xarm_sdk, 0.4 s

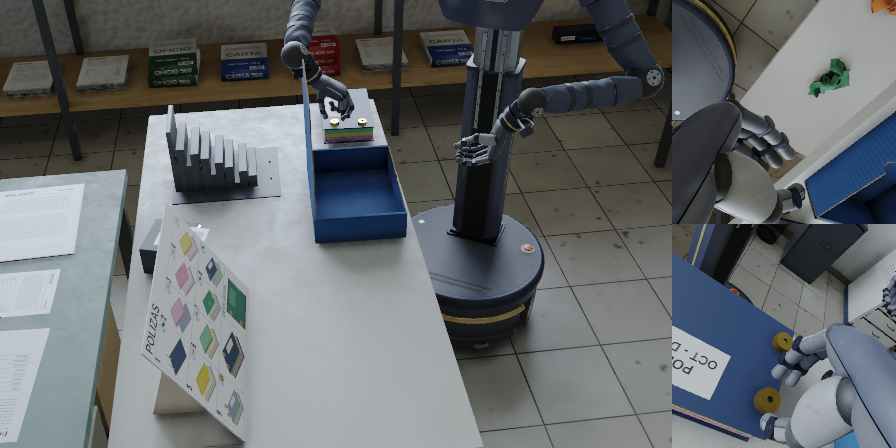R 311 -352 886, 0 0 -100, -40 92 0, 33, tips 15 22 124, 24 70 125, 6 71 125, -10 40 66, -22 39 59. L 389 42 906, 33 -92 -21, 7 -20 98, 24, tips 15 -28 124, 21 -66 125, 4 -66 125, -12 -67 122, -28 -69 109. Base. Camera 2096 474 2046, -71 -33 -62, -41 91 -2
right.set_servo_cartesian([311.3, -352.5, 885.7, -179.8, -0.2, -156.4])
right.set_gripper_position(295)
right.move_thumb(14.8, 22.3, 124.5)
right.move_index(23.6, 70.3, 125.0)
right.move_middle(6.3, 70.8, 125.1)
right.move_ring(-9.8, 40.3, 66.1)
right.move_little(-21.5, 39.3, 59.3)
left.set_servo_cartesian([388.9, 41.6, 905.7, 102.1, -0.1, 19.6])
left.set_gripper_position(210)
left.move_thumb(15.3, -27.6, 123.9)
left.move_index(20.8, -66.4, 125.1)
left.move_middle(3.9, -66.4, 125.3)
left.move_ring(-12.3, -66.6, 121.9)
left.move_little(-27.9, -69.2, 108.7)
base.move(0.0, 0.0, 0.0)

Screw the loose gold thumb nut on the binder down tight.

right.set_servo_cartesian([311.5, -353.4, 871.1, -179.7, 0.2, -156.5])
right.set_gripper_position(291)
right.move_thumb(14.5, 22.5, 124.3)
right.move_index(23.6, 70.4, 125.0)
right.move_middle(6.2, 70.5, 124.9)
right.move_ring(-9.8, 40.3, 66.5)
right.move_little(-21.3, 39.4, 59.1)
left.set_servo_cartesian([389.0, 41.4, 905.7, 102.1, -0.1, 19.6])
left.set_gripper_position(212)
left.move_thumb(15.4, -27.4, 124.0)
left.move_index(20.7, -66.5, 125.1)
left.move_ring(-12.2, -66.6, 121.8)
left.move_little(-28.0, -69.2, 108.7)
base.move(0.1, 0.0, 0.0)
